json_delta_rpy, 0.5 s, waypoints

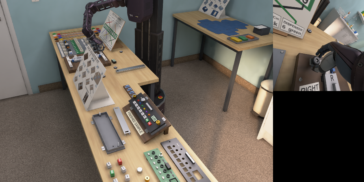R 327 -228 822, 0 2 -100, -50 87 2, 34, tips 13 16 104, 20 62 105, 5 63 105, -8 34 52, -18 32 47. Base. Camera 1732 1240 1707, -66 -50 -55, -60 80 0

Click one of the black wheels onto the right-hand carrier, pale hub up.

{"arm": {"position": {"x": 4.4, "y": -6.7, "z": 14.6}, "rotation": {"roll": -0.5, "pitch": -0.2, "yaw": 0.0}, "grip": 0.41, "thumb": {"thumb_x": 0.1, "thumb_y": 0.6, "thumb_z": 0.0}, "index": {"index_x": -0.1, "index_y": 0.1, "index_z": 0.0}, "middle": {"middle_x": 0.0, "middle_y": -1.0, "middle_z": 0.0}, "ring": {"ring_x": 0.0, "ring_y": -0.7, "ring_z": 3.1}, "little": {"little_x": -0.1, "little_y": 0.0, "little_z": 2.1}}, "base": {"forward": -0.2, "left": 0.1, "turn_left": 0.0}}
